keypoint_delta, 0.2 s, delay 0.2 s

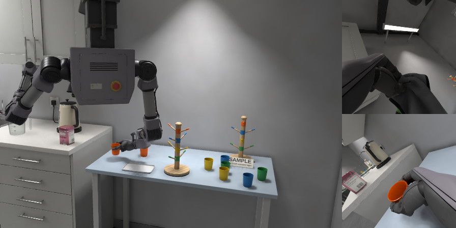R -363 681 1943, -90 34 -25, -25 4 97, 39, tips 16 19 124, 23 72 125, 5 74 126, -12 43 56, -28 40 51. L -604 183 1876, 80 44 41, -39 90 -20, 3, tips 18 -30 125, 21 -51 126, 5 -46 125, -12 -43 56, -28 -40 51. Base. Camera 1568, 1 22 98, 100 -3 0

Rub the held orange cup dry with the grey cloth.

R501533499496500515504498486t501526493i499488498m500485495r500500500l500500500 L500500500502496501498504499t500476492i499514494m500508495r500500500l500501500 B500500500
